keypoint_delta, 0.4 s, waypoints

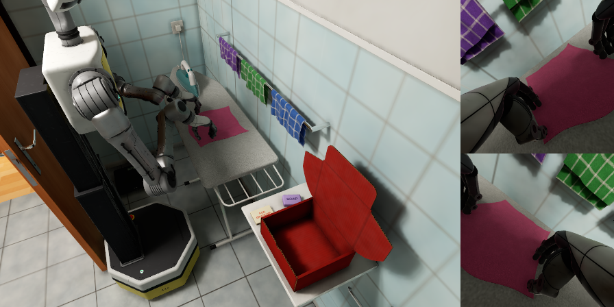R -179 939 1092, 1 100 1, 92 -1 38, 41, tips 14 22 134, 25 80 135, 6 80 135, -11 81 131. L -263 940 1282, 1 100 1, -92 1 -39, 41, tips 14 -23 134, 25 -80 135, 7 -80 135, -11 -82 131. Base. Camera 999, -4 70 71, 100 6 0

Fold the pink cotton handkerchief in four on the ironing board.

R500509500494499497502500500t500498500i500501500m500500500r500500500 L501508499494499499502499502t500501500i500499500m500500500r500500500 B500500500
